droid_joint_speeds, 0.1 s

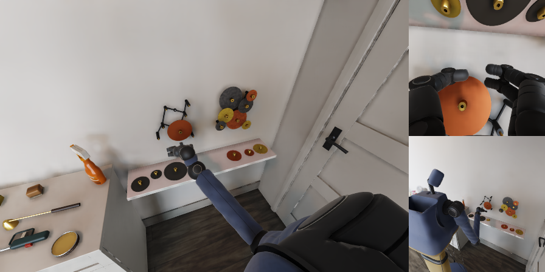R joints 9 15 -12 113 12 -67 -76, 866 -276 195, 82 -11 -57, 14 99 2, 31, tips 0 -28 158, 15 26 160, -15 26 160. Torso joints 937. Base. Head -30 38. Camera 130 -49 886, 69 -39 -61, -50 -87 0

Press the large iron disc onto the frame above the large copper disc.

[0.22, -0.39, 0.28, -0.29, -0.43, -0.91, -0.01, 0.79, 0.000, 0.000, 0.000, 0.000, 0.000, 0.000, 0.000, 0.000, 0.000, 0.002, 0.000, 0.000, 0.00, 0.00, 0.00]
